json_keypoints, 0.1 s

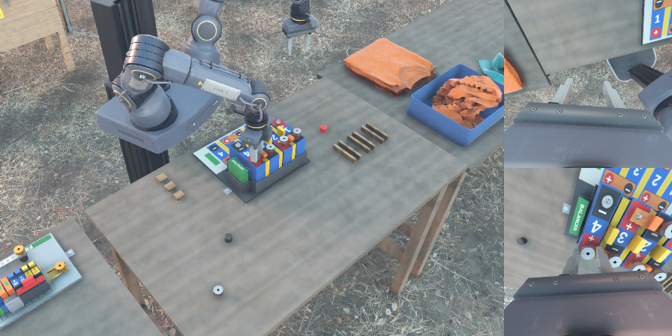R 474 -160 152, 1 0 -100, -10 99 0, 32. L 371 330 217, 0 0 -100, -63 -77 0, 58. Base. Camera 992 -1107 1213, -34 60 -72, 87 49 0
{"right": {"points": [472.9, -160.8, 271.9, 476.4, -185.9, 151.8, 471.2, -134.6, 152.0]}, "left": {"points": [371.4, 329.6, 337.0, 346.7, 299.7, 217.0, 396.0, 359.7, 217.1]}, "base": [0.0, 0.0, 0.000]}

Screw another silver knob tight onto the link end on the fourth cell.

{"right": {"points": [473.2, -161.1, 272.4, 474.9, -170.5, 152.4, 472.9, -150.6, 152.5]}, "left": {"points": [371.5, 329.6, 337.0, 346.8, 299.8, 217.0, 396.1, 359.8, 217.0]}}
